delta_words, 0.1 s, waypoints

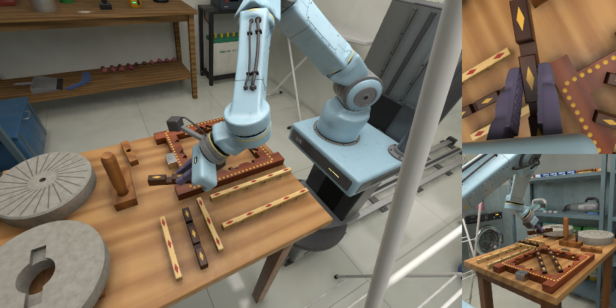R -87 385 342, -70 71 -7, -11 -1 99, 15. Base. Camera 492, 4 68 73, 100 -6 0

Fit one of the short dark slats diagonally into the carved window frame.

R right 49 down 2 away 65 ccw 25 tipright 1 close 15 B500500500
